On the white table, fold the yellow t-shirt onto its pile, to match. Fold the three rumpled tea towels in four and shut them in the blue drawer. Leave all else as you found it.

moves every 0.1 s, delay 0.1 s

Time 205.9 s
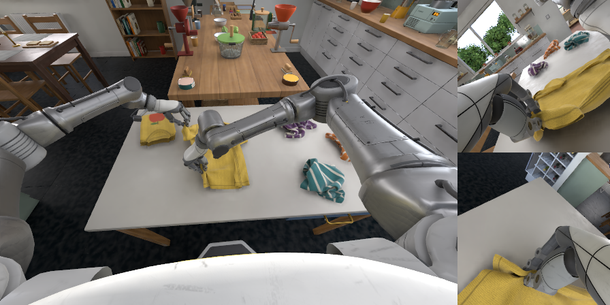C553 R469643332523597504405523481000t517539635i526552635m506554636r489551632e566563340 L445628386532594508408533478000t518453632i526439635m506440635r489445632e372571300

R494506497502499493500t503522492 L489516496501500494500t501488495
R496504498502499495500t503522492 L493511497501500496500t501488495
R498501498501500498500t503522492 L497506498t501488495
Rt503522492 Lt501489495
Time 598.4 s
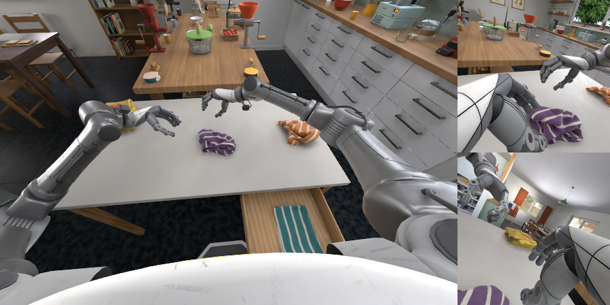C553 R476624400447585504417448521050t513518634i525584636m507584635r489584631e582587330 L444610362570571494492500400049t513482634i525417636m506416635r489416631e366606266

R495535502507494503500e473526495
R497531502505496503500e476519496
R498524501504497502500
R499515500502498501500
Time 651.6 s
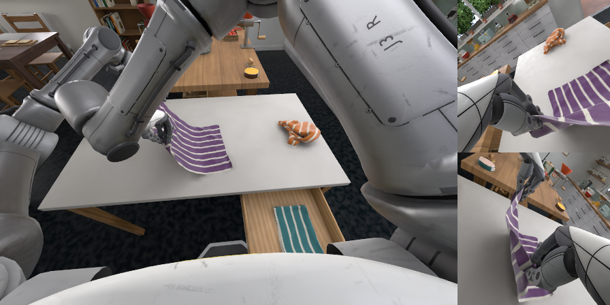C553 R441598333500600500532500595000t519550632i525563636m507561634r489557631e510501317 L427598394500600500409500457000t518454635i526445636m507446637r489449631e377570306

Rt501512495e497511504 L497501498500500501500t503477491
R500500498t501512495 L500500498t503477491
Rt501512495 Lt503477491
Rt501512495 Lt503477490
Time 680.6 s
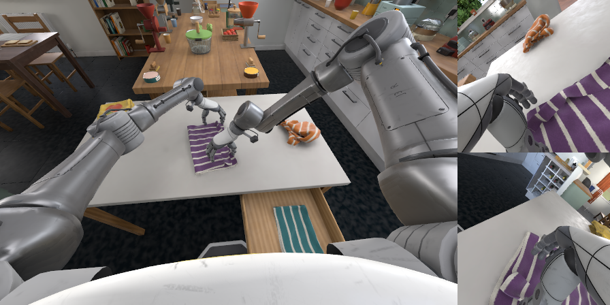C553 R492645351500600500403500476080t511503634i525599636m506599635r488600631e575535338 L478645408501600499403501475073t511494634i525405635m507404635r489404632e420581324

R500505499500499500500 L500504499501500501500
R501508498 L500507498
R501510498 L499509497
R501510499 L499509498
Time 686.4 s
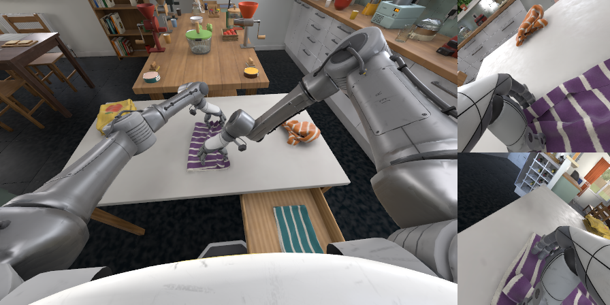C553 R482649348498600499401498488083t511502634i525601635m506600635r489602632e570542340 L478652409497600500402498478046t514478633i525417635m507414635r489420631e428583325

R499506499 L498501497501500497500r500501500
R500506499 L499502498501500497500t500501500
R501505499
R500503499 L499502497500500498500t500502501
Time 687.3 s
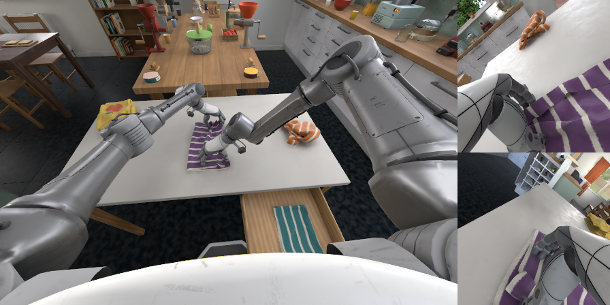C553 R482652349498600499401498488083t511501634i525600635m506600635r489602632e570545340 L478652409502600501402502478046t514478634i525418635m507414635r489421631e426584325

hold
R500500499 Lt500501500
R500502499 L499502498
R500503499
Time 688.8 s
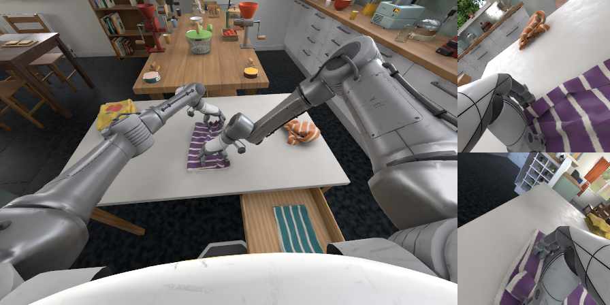C553 R481653349498600500401498488084t510501634i525601636m507600635r489602632e570545341 L478653409502600501402502478046t514479633i525418635m507415635r489421631e427584325

R500503499t500501501 L499502497t500501500
Rm500503500 L497502497t499503500i500498500r500497500
R499503499t500499500i500502499m500504500r500501500 L496502497t499505500i500496500m500498500r500493500
L496502497t499509501i500494500m500496501r500490500
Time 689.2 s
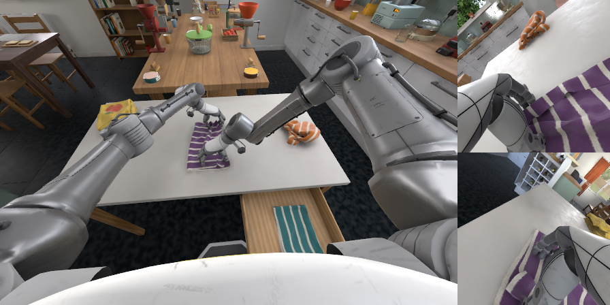C553 R481653349498600500401498488085t510501634i525601636m507602635r489602632e570545341 L477653409502600501402502478047t514478633i525416635m507415635r489418631e426584325

R499503499t500498500i500503499m499504500r500502500 Lt499508501i500497500m500498501r500494500
R499502499i500502500 L497503497t498512501i500496500m500496500r500494500
R498503499t500497500m500505500r500502500 L496503497t498509501i500499500m500499500r500499500
L495503497t498514500i500496500m500496500r500496500
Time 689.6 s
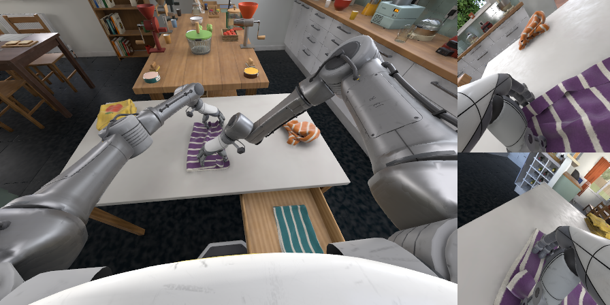C553 R481653349498600500401498488088t510500634i525604635m506604635r489603632e569545341 L477652409502600501402502478055t513483634i525411635m507411635r489411631e425584324

Rt499497499i500501500m500505500r500502500 L495503497t498510500i500499500m500499500r500499500
R499503499t500497499 L495503497t498512500i500496500m500496500r500496500
R498503499t499496499i500502500m500505500r500502500 L495502498t499508500i500498500m500498500r500498500
Rt499496500i500502500m500505500 L496502498t498510499i500495500m500495500r500495500
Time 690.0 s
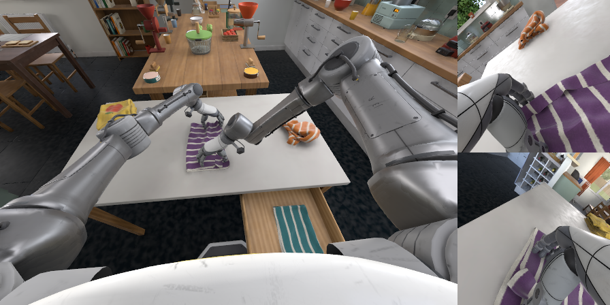C553 R480653349498600500401498488092t510497633i525605635m506606635r489606632e569545341 L475652408502600501402502478070t511494634i525408635m507407635r489407631e424584324

R499503499t499495500i500503500m500506500r500502500 L496502497i500497500m500497500
R499503499 L496502497t499509499i500494500m500494500r500494500
R499503499t499495499i500503500m500504500r500502500 L496502497
R499503499 L496502498t499507499i500493500m500493500r500494500
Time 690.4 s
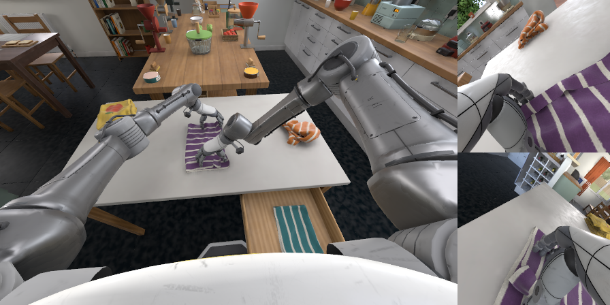C553 R480653349498600500401498488098t509495634i525608635m506610635r489607632e569545341 L474653408502600501402502478082t510501633i525403635m507402635r489402631e423585324

Rt499495499i500502500m500504500r500502500 L496502498t499504500i500496500
R499503499 L496502497t499506500i500495500m500491500r500494500
Rt499495499i500502500m501504500r500502500 L496502497t499504500m499493500r500497500
Rt499495498m501503500 Lt499506499i500495500m499492499r500495500
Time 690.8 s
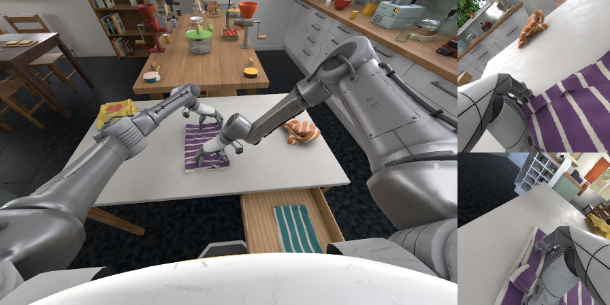C553 R479653349498600500401498488103t509492634i525611635m506612635r489610632e568545341 L473653408502600501402502478096t509507633i525396635m507393635r488395631e421585323

R500503499t499495498i500502499r500502500 L497502498m500496500r500496500
R499503499 L496502497t499506499i500496500r500495500
Rt500496499i499502499m500504500r500502500 L495502497i500497500r500496500
L495502497t500504499i500496500m500498500r500496500
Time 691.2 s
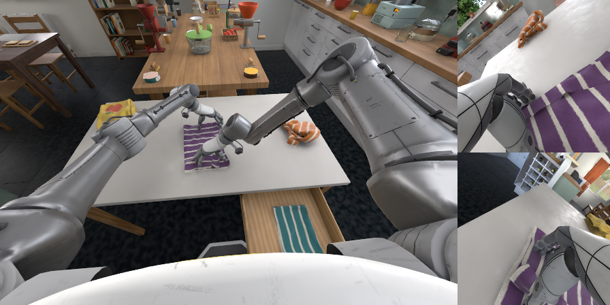C553 R479653349497600500401497488104t509488632i525612634m507612635r489612632e568546341 L472653407502600501402502478103t508513632i525390635m507389635r488390631e420585323

R499503498t500498499i500500501 Lt500501499
Rt500499500m500503500 L498502498
Rt500501500m500502500 Lt500499500
R500503499 L499502498t500497501
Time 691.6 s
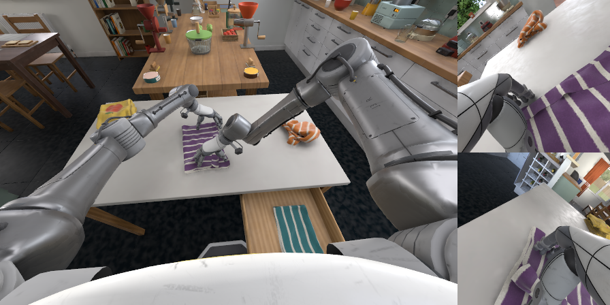C553 R479653349497600500401497488104t508487632i525612635m507613635r489612632e568546341 L471653407502600501402502478103t508514631i525390636m507387635r488387631e420586323

Rt500502501 Lt501495502
Rt500502501 Lt501493502
Rt500503501 Lt501492502
Rt500503501m499501500 Lt501492502
Rt500504501 Lt501492502m500501501
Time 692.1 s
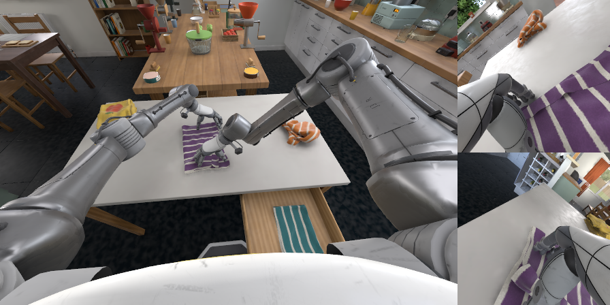C553 R479653349497600500401497488104t508488632i525612635m507613635r489612632e568546341 L471653408502600501402502478103t509512632i525390636m507387635r488387631e420585323

R500502499t501505501i500499500m499500500r500499500 Li500499500m500503501r500501500
R500500499t501506502m500499501 L501500498m500504501
R500498499 L500497498r500501500
R500495499i501502499m500499500 L500494498m500503500
R501492499m500499500 L500492498i500501500m500500499
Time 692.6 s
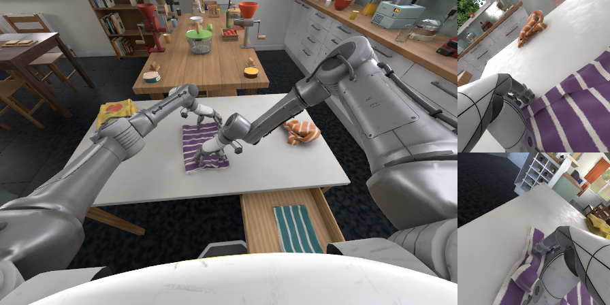C553 R479652348498600499401498488101t509493634i524607636m507612636r489612632e568545340 L471653407502600501402502478101t509507633i525389635m507390636r488388631e419585322

R501491498t500499500 L501490497t500500501
R500492498t500502500i500503499m500497500r500498500 L500490497t501496501i500503500m500502500r500503500
R500493498t501505500i500499499m500494500r500494500 L500492498t501493500i500506500m500506500r500507500
R500493500t501508500i500496499m500491500r500491500 L500493498t501491500i500508500m500509500r500510500
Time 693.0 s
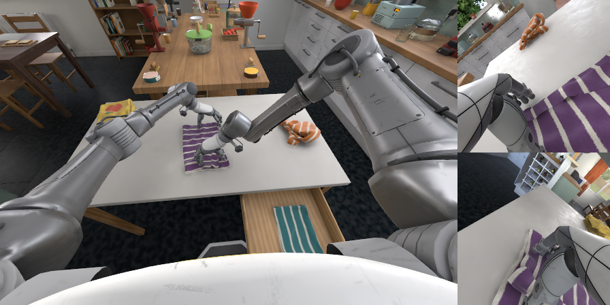C553 R479649348498600500401498488098t509494634i525606637m506610636r489610632e568541340 L471649407503600501402503478096t510504635i525392635m507391635r488390631e417584322

R499493501i500496499m500490500r500490500 L501493496t501496499i500510500m500510500r500510500
R498494503i500497498m500489500r500490500 L502493493t501497499i500510500m500510500r500510500
R498495504t501503499i500496499m500489500r500489500 L503494492t501495499i500511500m500511500r500511500
R499496505t501506499i500493499m500489499r500489500 L503495492t501491500i500510500m500511500r500511500
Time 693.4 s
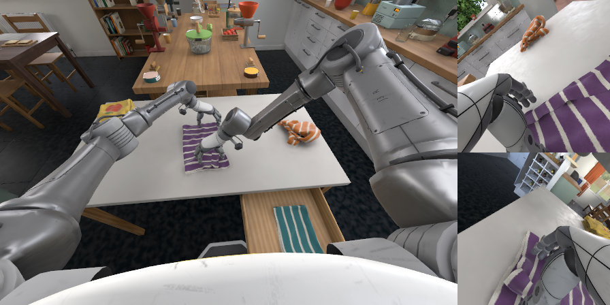C553 R478647349498600499401498488081t511502634i525600636m506597636r489598632e567539340 L472647405503600501402503478075t511496634i525404636m506404635r488403631e414584321

R499497504t502509500i500491500m500489500r500489500 L503496492t502491500i500511500m500511500r500511500
R499498504t502510500i500490500m500489500r500489500 L503498492500501500500t502490500i500511500m500511500r500511500
R498499505t502510500i500489500m500489500r500489500 L502499492t502491500i500511500m500511500r500511500
R498499506500499500500t502510500i500489500m500489500r500489500 L502499492500501500500t502490500i500511500m500511500r500511500
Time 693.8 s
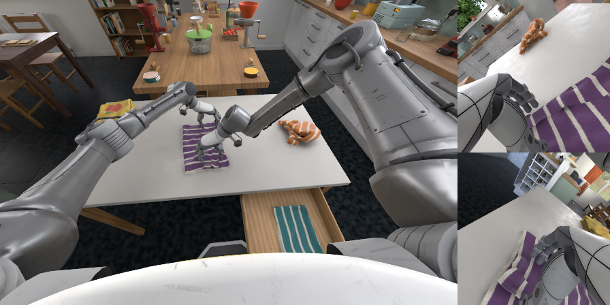C553 R478646351498600499401498488061t512510634i525591636m506585635r489585632e567539340 L473646403503600501402503479053t513486634i525416636m506416635r488416631e412585320

R499499505t502510500i500489500m500490500r500489499 L503498492500502500500t502490500i500511500m500511500r500511500
R499499505500499500500t502510500i500489500m500489500 L503498492t502490500i500506500m500505500r500507500
R499500506t502510500i500489500m500495500r500494500 L503498491t502490500i500506500m500505500r500505500
R499500506500499500500t502510500i500494500m500495500r500496500 L503499491500501499500t500499500i500502500m500501500r500504500
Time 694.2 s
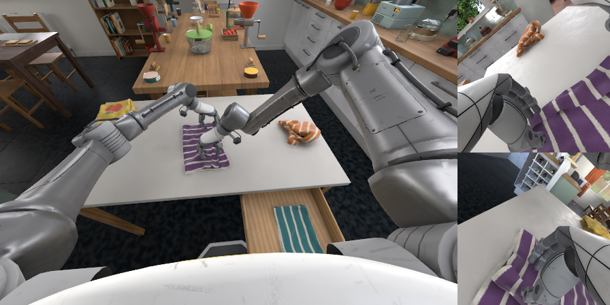C553 R477646354498600499401498486035t514523634i525577636m506571636r489572631e565539340 L474646400503600501402503481028t514474634i525429636m506429635r489429631e409586319

R498499506t501509500i500494500m500498500r500497500 L503499491500502499500t500494498i500507498m500505499
R498499506501499499500t500501499i500497499m500497499 L502499492t500499500i500502500m500503500
R499499506501499499500t500506498i500493498m500497499 L502498492499501500500t501496500m500502500
R499499505500499500500t500501500i500498500m501500500 L502499493
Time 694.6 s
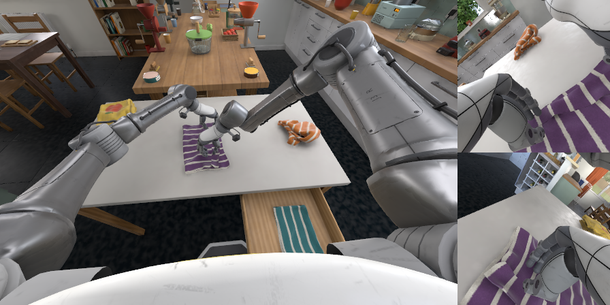C553 R476646357499600499401499485018t516533634i525568635m506567635r489568631e563539340 L475646397503600501402504482017t516468633i525435635m506433635r489433631e407587318

R500500503t500502500m501500500 L502499494500501500500i500502500m500501500
R500500502t500507498i499497499m500498499 L502499496t501491498i499506498m500503499
Rt500498501i500501500m499501500 Lt500499501i500499500m500499500
Rt499499500i500499500m499501500 Lt500501501m500499500
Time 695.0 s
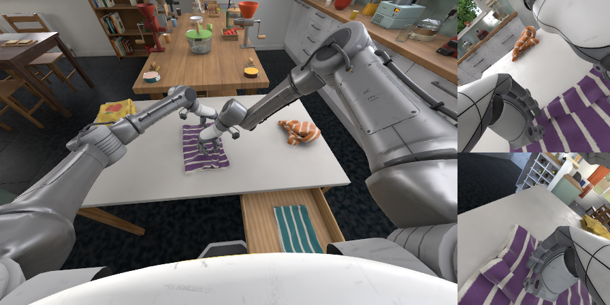C553 R476646359499600499401499484011t517537632i524564634m507565634r489568631e562539341 L475645395503600501401503483010t516463633i524437635m506435635r489433631e406588317

Rt500504499i500497499m500499500
Rt501514496i499492498m500496499 Li500499500
Rt501515495i499492497
Rt499494503i501506502m500503501
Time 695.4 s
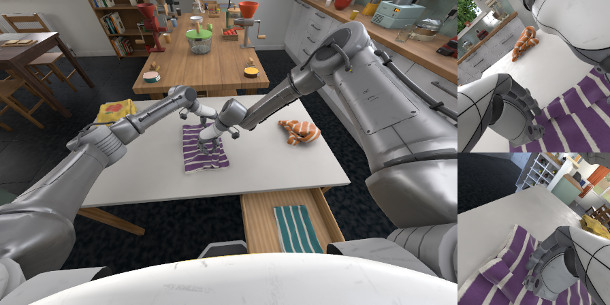C553 R476646359499600499401499484001t518544631i524559633m506563634r489568631e562539341 L475645395503600501401503483016t516465634i525433635m506434635r489433631e406588317

hold
Ri501507502
Rt499496501
hold
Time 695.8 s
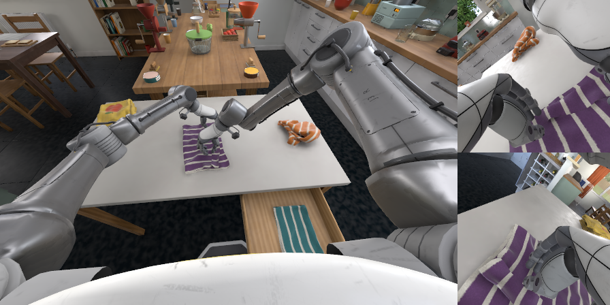C553 R476646359499600499401499484015t516535635i525567635m506567635r489568631e562539341 L475645395503600501401503483015t516465635i525434635m506434635r489433631e406588317

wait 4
R500501499 L500502499
R500503499 L500504499
R500506498 L500506498
R500507499501499500500 L500507498
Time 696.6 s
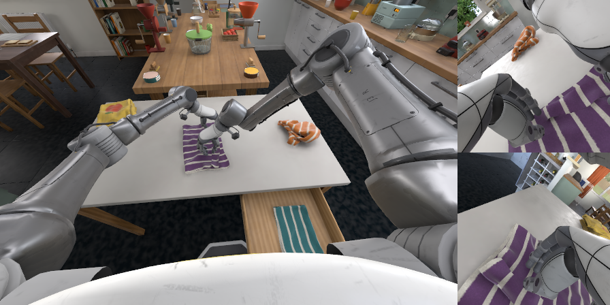C553 R476647359499600499401499484016t516535635i525567635m506567635r489568631e561541341 L475647395504600500401504483015t516465635i525434635m506434635r489433631e407588317

R500507499 L500508499
R500507499 L500507499500500501500
R500505498 L500505499
R500503499 L500503499
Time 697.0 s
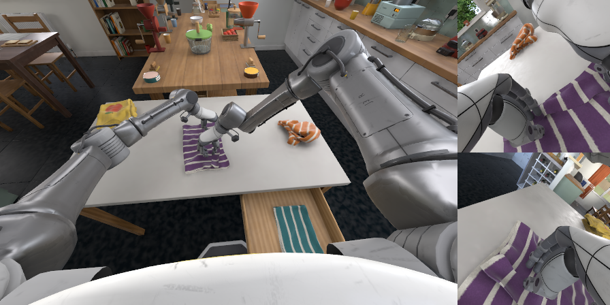C553 R476651359499600500401499483016t516535635i525567635m506567635r489568631e561544341 L475650395503600500401503484016t516466635i525434635m506434635r489433631e408590317

R500501499
hold
hold
hold
R501501499 L500500499
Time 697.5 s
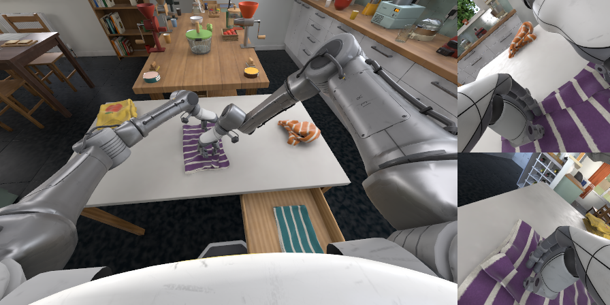C553 R475651359499600500401499483016t516535635i525567635m506567635r489568631e561544341 L475651395503600500401503483016t516466635i525434635m506434635r489433631e408590317

R501502499 L500501499
R500503499 L501501498
R500503499 L501500498
R500504499 L500500499
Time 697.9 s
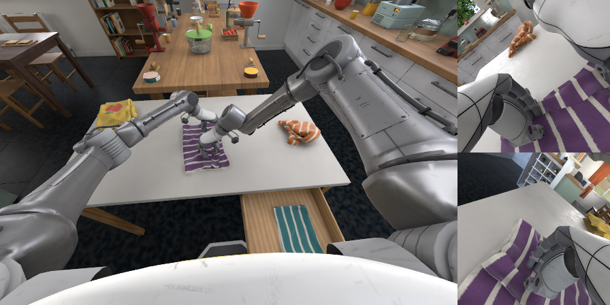C553 R475652359499600500401499483016t516535635i525567635m506567635r489568631e561545341 L475652395503600500401503483016t516466635i525434635m506434635r489433631e408590317

L500501499
R501503499500500501500
hold
hold
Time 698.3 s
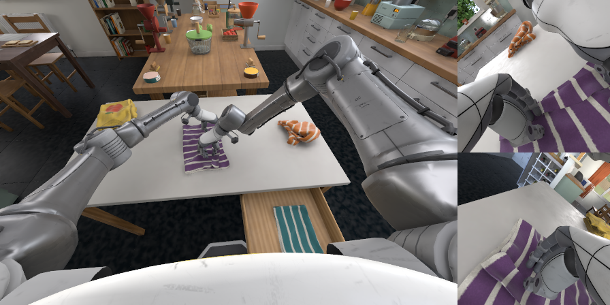C553 R475652359499600500401499483016t516535634i525567635m506567635r489568631e561545341 L475652395503600500401503483015t516466635i525434635m506434635r489433631e409591317

hold
Rt499497499i500502500m500502500r500502500 L500500499t500502499i500498500m500498500r500498500
R502503499t499496499 L501501500i501497500
R503503499t499495500i500503500m500503500r500502500 L502501500t499504499i501496500m500497500r500497500
R504502500t499493500i500503500m500503500r500503500 L503501499t499504501i501495501m500496501
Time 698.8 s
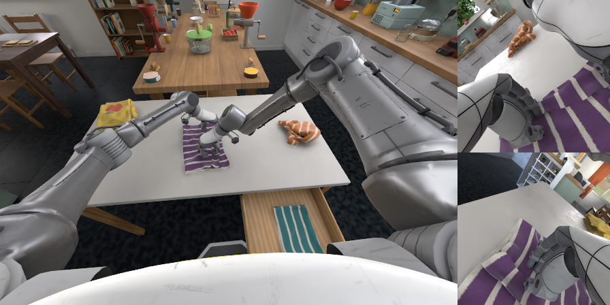C553 R476652359498600500401498483017t516535633i525568635m506568635r489569631e562546341 L476652396503600500401503483017t516467634i525433635m506433635r489431631e409591317

R504502500t498490501i500505500m500504500r500504500 L503501499t499506501i500492501m500494501r500496500
R504503500t498488501i500506500m500504500r500504500 L503501499t499506501i500492501m500493501
R504503500t498488501i500506500m500504500r500503500 L503502499t499507501i500491501m500492501r500496500
R505503500t498486502i500507501m500506501r500504500 L503502500t499507500i500492501m500493501
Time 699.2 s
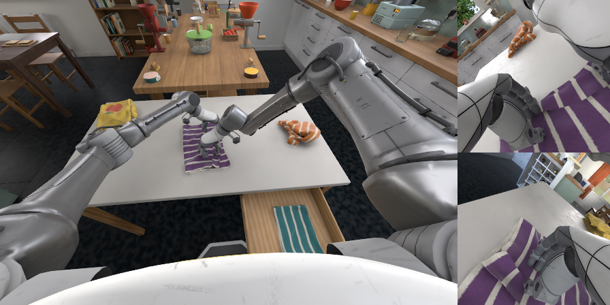C553 R477653360498600500401498483024t516532633i525572635m506572635r489573631e562546341 L477652396503600500401503483025t515470634i525428635m506429635r488428631e410591318

R505503500t497485502i500507501m500506501r500504500 Lt499507500i500492501m500493501r500497500
R505503499t497485501i500507500m500506500r500504500 L502503499t499508500i500492501m500493501r500497500
R505503499t497484501i500507500m500506500r500504500 L503502499t499508500i500492500m500493500r500497500
R505504500t498485501i500504500r500504500 L503502499t499508500i500491500m500493500r500497500
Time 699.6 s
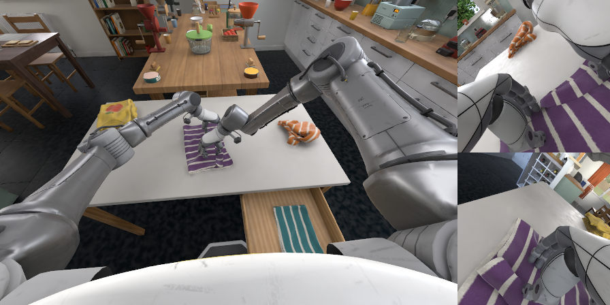C553 R478652360498600500401498483039t514524633i525580636m506578635r489578631e563546341 L477652396503600501401503483035t514475634i524424635m506423635r488424632e411591318

R505504500t498487500i500501500m500503500r500504500 L503502500t499508500i501491500m500492500r500496500
R505503500t498489500m500502500r500504500 L503502500t499507500i501492500
R505503500t498489500i500502500m500504500r500505500 L503502499t499509500i501490500m500494500r500496500
R505503500 L503502499m500500501
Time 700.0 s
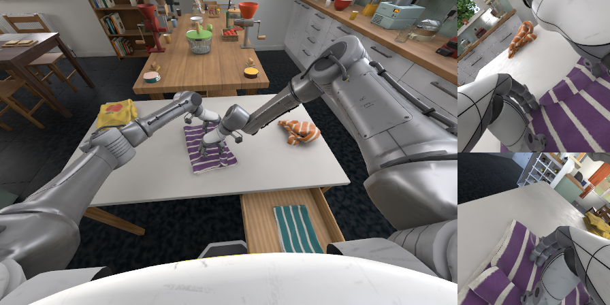C553 R479652360499600500401499483055t512512634i525583635m507583635r489583631e564545341 L479653396503600500401503483048t514480633i525418635m506414635r488419632e412591319

R505504499t499491500i500505500m500505500r500505500 L503502500t498510500i500491500m500501500r500496500
R505504499t499493500 L502502500t499503501i500497500m500499500r500498500
R505503499t499492499i500505500m500505500r500505500 L501502499t499503501i500498500m500498500
R504504499t499493499r500503500 L501502500t500500501i500502500m500499500r500499500
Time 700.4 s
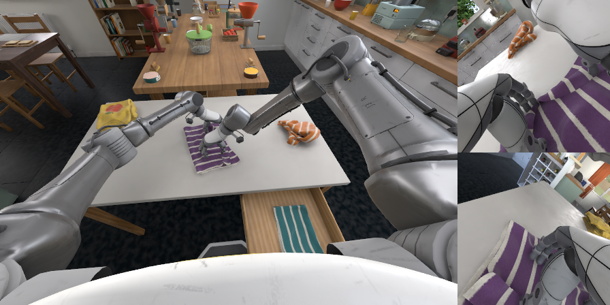C553 R480652361499600501401499483064t512508634i525588635m507588635r489589631e565545341 L480653396502600500401502483058t513485633i525409635m506413635r488416632e413591319

R504504499t499493499i500505500m500505500r500504500 L502502500t500502500m500499500r500496500
R505503499m500504500r500503500 L502502500i500503500r500495500
R505503499t499492500i500506500m500507500r500505500 L502502500t500503500i500499500m500497500r500494500
R505504499m500506500 L502502500
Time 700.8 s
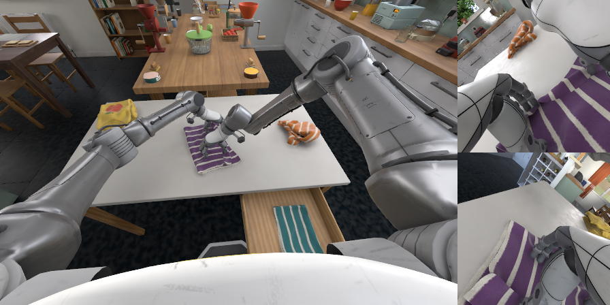C553 R482652361499600500401499483072t511505633i525593636m507593635r489593631e566545341 L481653397502600500401502483060t512487634i525411635m507412635r488412632e414590319

R504504499t499491499i500505500m500508500r500505500 L502501500t499503500i500497500m500497500r500497500
R504503499t499492499m500506500r500503500 L502502500t499504500m500497500r500498500
R505503499t499490499i500504500m500508500r500504500 L502502500i500498500r500498500
R505503499r500503500 L502501500t499505500i500497500m500497500r500497500
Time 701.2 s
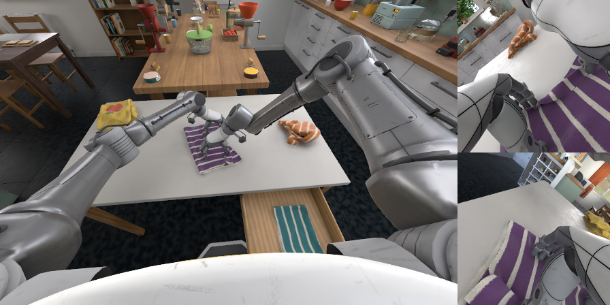C553 R483653361499600501401499483082t510500633i525598636m507599635r489598631e567545341 L482653397502600500401502483065t512490634i525408635m507409635r488408632e414590319

R504503499t499495500
Rt500500501i500499500m500502500r501500500 L500502499
Rt500512501i500495500m500496500r500496500 Lm500499500
R501504499t501520501i499491501m500493501r500495500
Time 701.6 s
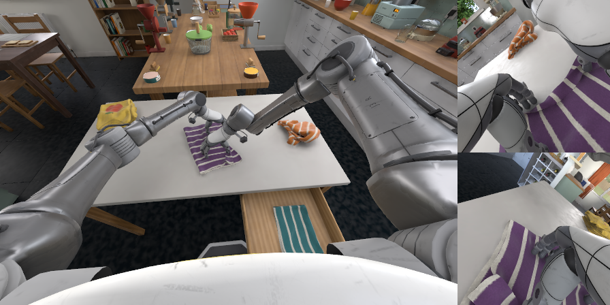C553 R484653361499600500401499483089t510497634i525600636m506604635r489601631e568545341 L482653397502600500401502483071t511494634i525406635m507406635r488405632e415590319

Rt501524500i499490500m500492500
Rt501521500i500492500m500494500r500498500 Lt500502501
Rt500513500i500496500m500496500r500496500 Lt500501501
Rt500508499i500497500m500495500r500493500
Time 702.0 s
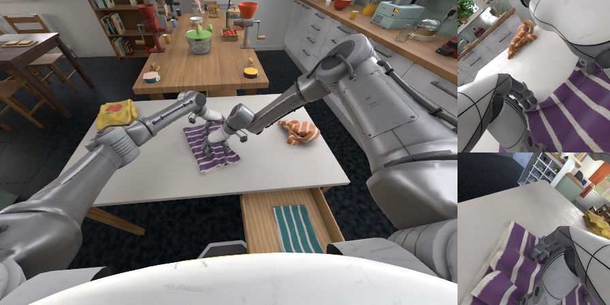C553 R484652361499600501401499483065t512511635i524589636m506596635r489596631e567544341 L482653397502600501401502483072t511494634i525406635m507405635r488405632e414590320

Rt500505499m500495500r500492500
Rt500504500i500499500r500494500 Lt500497500i499505501m500502500r500503500
Rt500504500i500499500m500497500r500495500 Lt500489500i499509501m500504500r500506500
Rt500504500 Lt501482499i499512500m500506500
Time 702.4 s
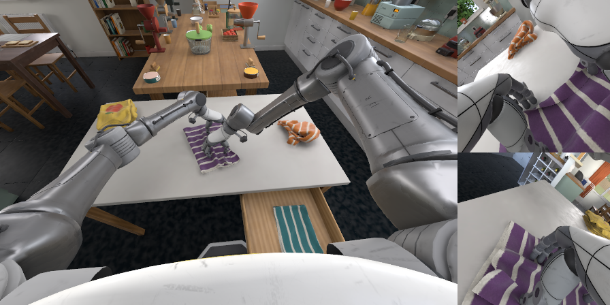C553 R484652361499600501401499483063t512511634i524588636m506591635r489587631e567545341 L482652397502600500401502483069t511493634i525408636m507406635r488407632e414590320

Rt500503500 Lt501484499r500505500
Rr500499500 Lt500487499i500506499m500506500r500506500
R501500498t500503500i501501500r499500500 L501498499t499495499i500501499m500503499r500503500
R501493498t500501500i501500500r500499500 L501491499t500502500i501499500m500501500r500501500
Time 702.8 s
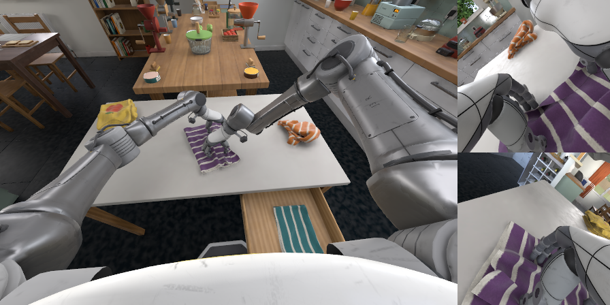C553 R484652361499600501401499483062t512510634i524587636m506590635r489585631e567544341 L482652397502600501401502483047t514480634i524419635m507413635r488414632e414590320

R500486498499502501500t501504500i501496500m500496500r500496500 L500484499t500501500i501502500m500502500r500502500
R501480498500505501500t501506500i500495500m500493500r500495500 L500481498t500497501i501506501m500505501r500506500
R504480495500509500500t501509500i500495500m500490500r500495500 L500484497t501492500i500510500m500509500r500509500
R508483493500513500500t501505500i500494500m500495500 L501489496t502490500i500511500m500511500r500511500
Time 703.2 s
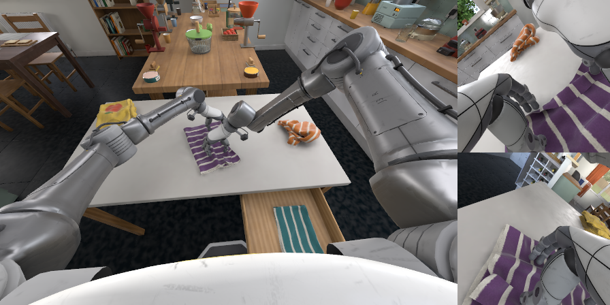C553 R485646360498600500401498488052t513516634i525584636m506585635r489581631e571538339 L482647396502600501401503483042t514478634i525422635m507417635r488418632e412588319

R512487491499515500500t501504500m500496500r500499500 L501493496t502489500i500505500m500511500r500511500
R516488489499516500500t501503500 L501494496i500504500m500511500r500506500
R519489487500516500500t500507499i499495499m500497499 L501495496t500498500i500503500m500505500r500506500
R521490486500516500500t500501500i500500499m500499500 L501496495i500501500m500501500
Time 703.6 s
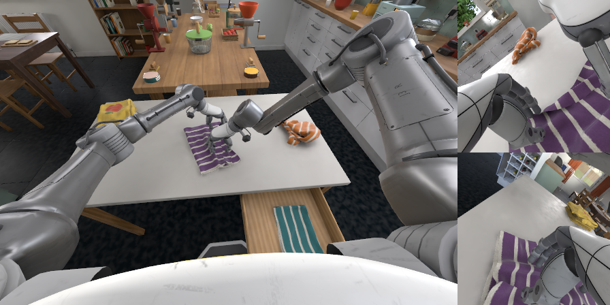C553 R490641356498600500401498511041t514521634i525579636m506579635r489579631e581534336 L483644395503600500401503483019t516467634i525431635m507431635r488430632e411587319

R522492486499516500500t500501500i500500499 L501496494t500493498i499505499m500502499
R523492487499515499500i500502500 L501496494t500499500i500501500m500502500
R522492488500515499500 L501497494t500498500i500501500m500501500
R521492490500515500500 L502497493t500493498i500504499m500503499
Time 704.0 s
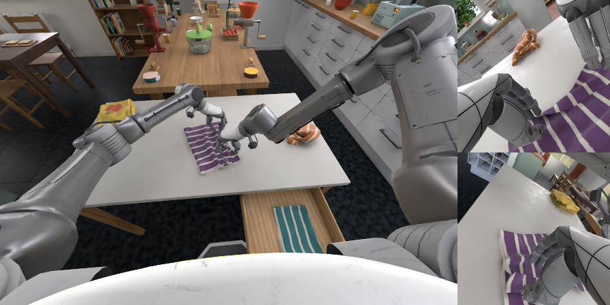C553 R500637351499600499406499534039t514523634i525578635m506579635r489579631e593532332 L483642393502600500401502483014t516464634i525434635m506433635r488433632e409588318

R521492491500514500500 L502497493500499500500t499500500i499500500m500501500
R522493492499514499500 L501496493500498500500t500494498i499503499m500502499
R523493493499514499500 L500496492500497499500t499505502i500497501m500499501
R523493493500514500500e519497488 L501496491500497499500
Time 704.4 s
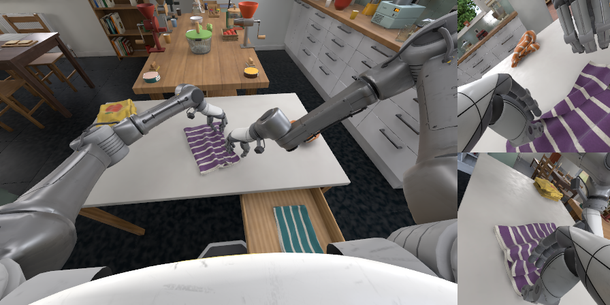C553 R509634348499600499416499554039t514523634i525578635m506579635r489579631e603531327 L484641391502600500402502481009t517461633i524436634m506434635r488433632e406588317

R524493493500513500500 L502497490500497500500
R525493494500513499500 L501497490500497500500
R526494494500514499500 L501497489500497499500
R526494494500514499500 L501498488500497499500
